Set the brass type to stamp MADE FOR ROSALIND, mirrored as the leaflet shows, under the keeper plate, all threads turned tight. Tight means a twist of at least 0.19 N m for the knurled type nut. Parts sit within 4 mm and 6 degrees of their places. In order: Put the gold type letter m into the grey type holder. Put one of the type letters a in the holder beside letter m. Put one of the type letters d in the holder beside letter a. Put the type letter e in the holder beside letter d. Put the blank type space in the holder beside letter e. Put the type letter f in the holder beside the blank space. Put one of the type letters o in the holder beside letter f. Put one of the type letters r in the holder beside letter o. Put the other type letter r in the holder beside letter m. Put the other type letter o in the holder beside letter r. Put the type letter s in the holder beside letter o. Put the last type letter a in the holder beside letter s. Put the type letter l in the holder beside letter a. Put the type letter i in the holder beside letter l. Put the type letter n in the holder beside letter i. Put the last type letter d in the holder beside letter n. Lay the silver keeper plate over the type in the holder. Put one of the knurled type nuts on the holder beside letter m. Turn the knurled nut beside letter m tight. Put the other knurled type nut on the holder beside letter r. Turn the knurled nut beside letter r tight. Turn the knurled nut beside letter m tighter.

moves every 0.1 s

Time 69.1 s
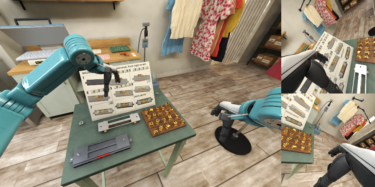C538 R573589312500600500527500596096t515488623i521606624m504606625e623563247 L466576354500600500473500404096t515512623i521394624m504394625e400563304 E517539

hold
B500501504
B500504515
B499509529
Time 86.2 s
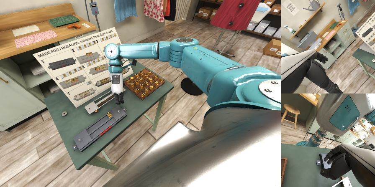C552 R476616332500600499491499400026t515527624i524567626m506567625e541558341 L363528262500600500562500422096t515512623i521394624m504394625e379530190 E462552

R529500534500541500500
R528500534501541499500
R527501533501540499500e549491493
R524501529501535500500e541490492
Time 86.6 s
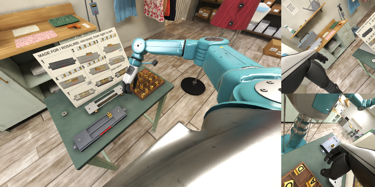C552 R488616346500600500435500424026t515527624i524567626m506567625e564556340 L363528262500600500562500422096t515512623i521394624m504394625e379530190 E462552

R519500523501527500500
R511500513500516500500
R504501505500507500500
R501503501
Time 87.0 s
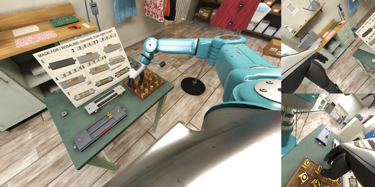C552 R493616353500600500417500445026t515527624i524567626m506567625e573554338 L363528262500600500563500422096t515512623i521394624m504394625e379530190 E462552

R500503500
R500503500
hold
hold
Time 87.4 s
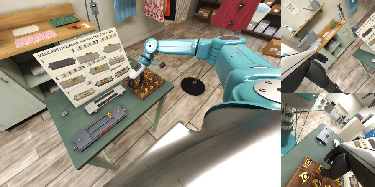C552 R493617353500600500417500445026t515527624i524567626m506567625e573554338 L363528262500600500563500422096t515512623i521394624m504394625e379530190 E462552

hold
R500502501
R500506501
R500511501
R500514501
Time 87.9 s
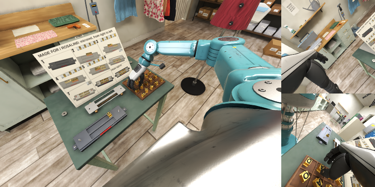C552 R493620354500600500417500444026t515527624i524567626m506567625e572555338 L363528262500600500563500422096t515512623i521394624m504394625e379529190 E462552

R501513500
R500510500t500504500i500496500m500497500
R500507500t500507500i500494500m500495500
R500504500i500493500m500495500
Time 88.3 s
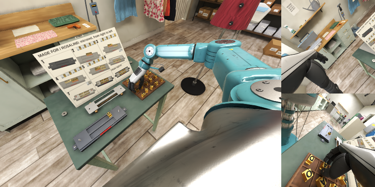C552 R493625354500600500417500444019t515530625i524564626m506565625e572557338 L363528262500600500563500422096t515512623i521394624m504394625e379530190 E462552

Rt500505500i500493500m500495500
Rt501500500i500498500m500495500
Rt501502500i499496499m500499500
Rt501507498i499495498m500499499
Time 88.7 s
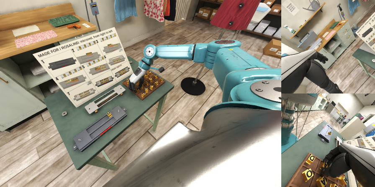C552 R493625354500600500417500444015t515530625i524560626m506561626e572558338 L363528262500600500563500422096t515512623i521394624m504394625e379529191 E462552

Rt501511497i499494498m500498498
R500496500
R500491500m500496498
R499482499500499500500
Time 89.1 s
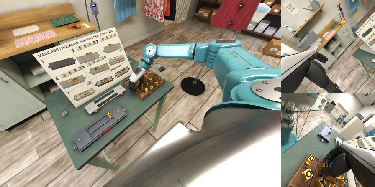C552 R493623354500600500417500444013t514532625i524560626m507561625e572557338 L363528262500600500563500422096t515512623i521394624m504394625e379530190 E462552

R497478496500496500500i499494498
R490482488500486499500
R482490479501476499500e475499508
R474496470502467498500e461501510
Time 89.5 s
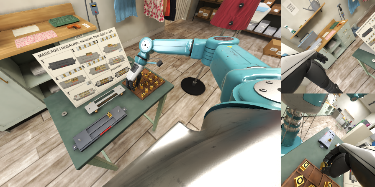C552 R489616349501600501429501429011t514533624i525560626m507559624e567555339 L363528262500600500563500422096t515512623i521394624m504394625e379529190 E462552

R470500464502461498500t503508498i498493498m500499500e451503509
R468500461502458498500e445503506
R468500461503458499500t503509497e443502502
R468500461503458499500t503511497i498492498
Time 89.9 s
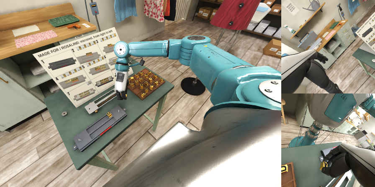C552 R476616332501600506483506402011t514534624i525560626m507559624e545556342 L363528262500600500563500422096t515512623i521394624m504394625e379529190 E462552

R469500461504458500500t503511497i498491497m500498499
R469500461503458500500
R470500463503459501500e443498483
R473500467503463501500e452495482
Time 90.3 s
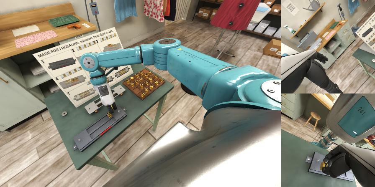C552 R463616316495599510545511411010t514534624i525560626m507558624e520557336 L363528262500600500563500422096t515512623i521394624m504394625e379530190 E462552

R479500472502470501500e462496483
R487500483501482501500
R494500493501492501500
R498502498
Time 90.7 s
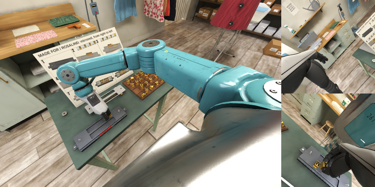C552 R457616308491599510569513429010t514534624i525560626m507558624e509556331 L363528262500600500563500422096t515512623i521394624m504394625e379529191 E462552

R500503500t504507498i498492497m500500501
R500503500
hold
R500501500
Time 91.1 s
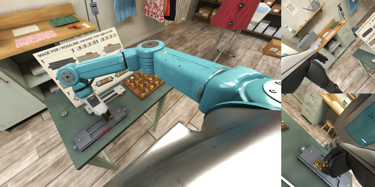C552 R456617307491599510569514429011t515534624i524560626m507558625e508556330 L363528262500600500563500422096t515512623i521394624m504394625e379529190 E462552

hold
hold
hold
R499502500496513499500
R498506499492525498500
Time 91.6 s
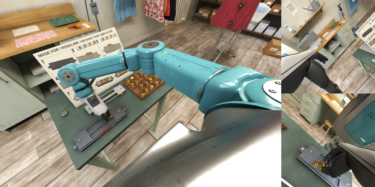C552 R456618307492599509564512424011t515534624i524560626m507558625e509557331 L363528262500600500563500422096t515512623i521394624m504394625e379529191 E462552

R498508500494519499500
R499509500498507500500
R500508500
R500506500
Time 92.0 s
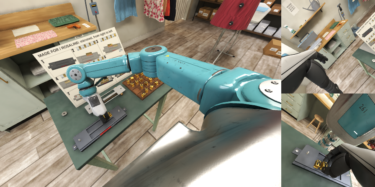C552 R456621307494600504550507414011t515534624i524560626m507558625e511561331 L363528262500600500563500422096t515512623i521394624m504394625e379529191 E462552

R501503500
R502502499
R502502500497500497500
R500502502494500494500
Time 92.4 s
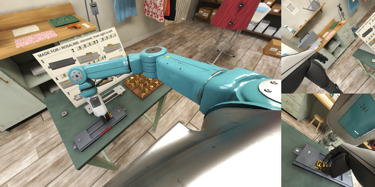C552 R456622307496600503550505414011t515533624i524560626m507558625e511562330 L363528262500600500563500422096t515512623i521394624m504394625e379529190 E462552

R499502503493500493500
R499502503494500494500t503510498i498491498
Rt503511497
R500500501499500499500i498491497
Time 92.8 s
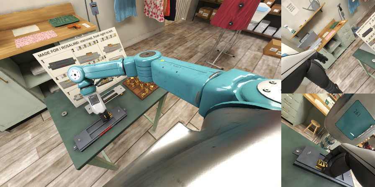C552 R456623308504600495550494414011t515533624i524560626m507558625e507563327 L363528262500600500563500422096t515512623i521394624m504394625e379529190 E462552

hold
hold
R500501500t502508498i499493498
Rt501503500i500498500
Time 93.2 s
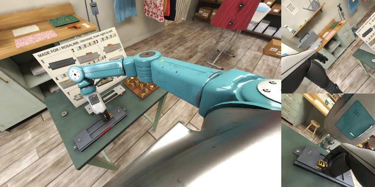C552 R456623308504600494550493414011t515534624i524560626m507558625e507563327 L363528262500600500563500422096t515512623i521394624m504394625e379529191 E462552

Rt500499500i500501500
R500500500t500499500m500502500
R500496500t500498500i499502500m500503500
R501492500t500501500i500499500m500501500
R502485502500502500500t500498500i500502500m500503500
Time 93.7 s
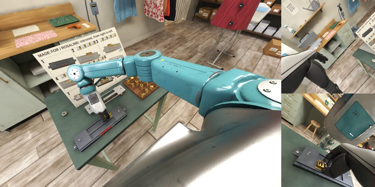C552 R456622308504600495550493414015t514531625i524562627m507560625e507562327 L363528262500600500563500422096t515512623i521394624m504394625e379529190 E462552

R506481504500505500500t501494499i500507499m500507500e511489511
R515486511500512500500t501495500i499506499e527492517
R525493519501521501500e544497523
R534499525501528501500t500499500e560499524
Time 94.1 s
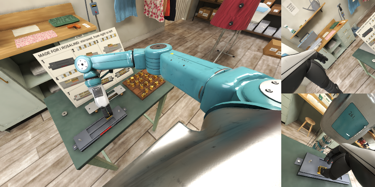C552 R462616313503600495533495406026t515527624i524568626m507567625e518559335 L363528262500600500563500422096t515512623i521394624m504394625e379530191 E462552

R539500529501531500500
R541500530501533500500
R541500530501534500500i500499500
R541501530501534500500
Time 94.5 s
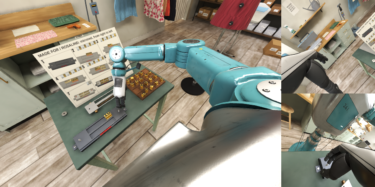C552 R479616326500600497485497401026t515526624i523568625m507567625e548559341 L363528262500600500562500422096t515512623i521394624m504394625e379529190 E462552

R540501530502533500500e563490494
R540501529502533499500e558488490
R538500528501532499500e552488487
R532501524501526500500
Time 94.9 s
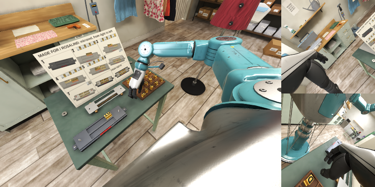C552 R496616339500600499439500421026t515527624i523567625m507567625e573554338 L363528262500600500563500422096t515512623i521394624m504394625e379530190 E462552

R524500518501520500500
R514501510500512499500
R506502505
R501503502500501500500
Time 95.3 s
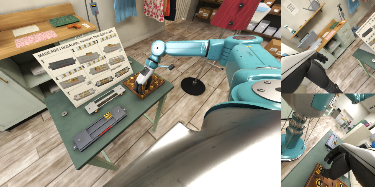C552 R503617344500600500425500434026t515527624i523567625m507567625e582552335 L363528262500600500563500422096t515512623i521394624m504394625e379530191 E462552

R500503500
hold
R500501500
hold
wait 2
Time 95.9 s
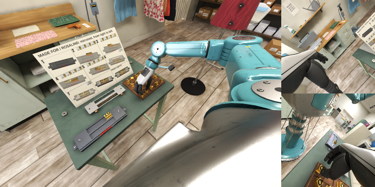C552 R503618344500600500425500434026t515527624i523567625m507567625e582553334 L363528262500600500563500422096t515512623i521394624m504394625e379530190 E462552

R500502500
R500506500
R500511501
R500514501
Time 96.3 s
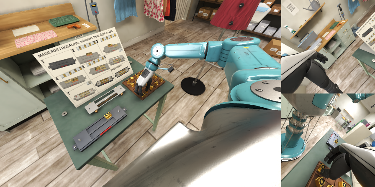C552 R503621345500600500425500434026t515527624i523567625m507567625e581554335 L363528262500600500563500422096t515512623i521394624m504394625e379530191 E462552

R500513500
R500510500t500502500i500497500m500498500
R500506500t500505500i500495500m500495500
R500503500i500495500
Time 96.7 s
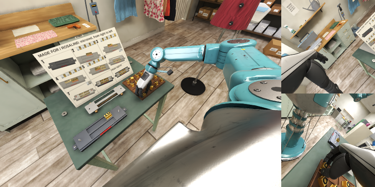C552 R503625345500600500425500434019t515530624i523563626m507564625e580555335 L363528262500600500563500422096t515512623i521394624m504394625e379530190 E462552

Rt500504500i500495500m500495500
Rt500504500i500494500m500495500
Rt500499500i500499500m500495500
Rt500503499i500498499m500500499
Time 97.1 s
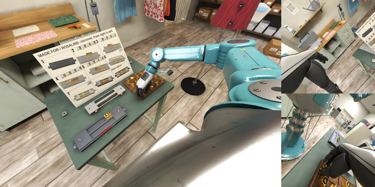C552 R503625345500600500425500434016t515530625i524560626m507560626e580555335 L363528262500600500563500422096t515512623i521394624m504394625e379529191 E462552

Rt501508497i500497498m500499498
R500497500t501512496i499495498m499498498
R500491500t501511497m499496498
R499482499500501500500t501509498
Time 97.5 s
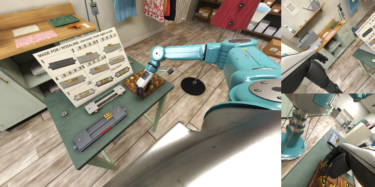C552 R503622345500600500424500434014t515532624i524561625m506561625e581555334 L363528262500600500563500422096t515512623i521394624m504394625e379529190 E462552

R496477497500504500500
R486483490501512499500m500496499
R476491483501520498500
R469497476501526498500
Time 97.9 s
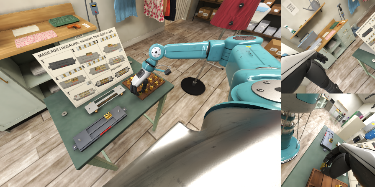C552 R496616339503600501412503452014t515532624i523561625m506561625e582553334 L363528262500600500563500422096t515512623i521394624m504394625e379529190 E462552

R466499473501529498500e491498505
R465499473501530498500
R465500473500529498500
R464500473500530498500
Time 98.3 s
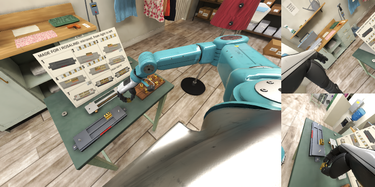C552 R482616327507600500400507494014t515532624i523561625m506561625e574554337 L363528262500600500563500422096t515512623i521394624m504394625e379530190 E462552

R461500472500533497500
R458500470500536498500
R456500469499537498500
R458499469499536498500
